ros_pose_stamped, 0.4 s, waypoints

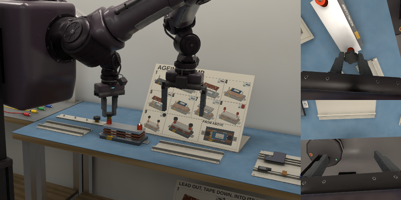R 410 -297 203, 0 0 -100, 31 -95 0, 110. L 465 77 96, 0 0 -100, -96 29 0, 32. Base. Camera -566 -924 549, 76 59 -27, 62 -78 4
right_pose: {position: {x: 0.4101, y: -0.2972, z: 0.2026}, orientation: {x: -0.987, y: -0.158, z: -0.002, w: 0.000}}
right_gripper: {position: 0.1100}
left_pose: {position: {x: 0.4649, y: 0.0766, z: 0.0956}, orientation: {x: 0.596, y: -0.803, z: -0.001, w: 0.000}}
left_gripper: {position: 0.0316}
base: {forward: 0.0000, left: 0.0000, turn_left: 0.000}

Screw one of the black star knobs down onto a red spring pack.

right_pose: {position: {x: 0.4102, y: -0.2971, z: 0.2023}, orientation: {x: -0.987, y: -0.158, z: -0.001, w: 0.000}}
left_pose: {position: {x: 0.4650, y: 0.0758, z: 0.0949}, orientation: {x: 0.272, y: -0.962, z: -0.001, w: 0.000}}
left_gripper: {position: 0.0223}
base: {forward: 0.0002, left: 0.0003, turn_left: 0.000}
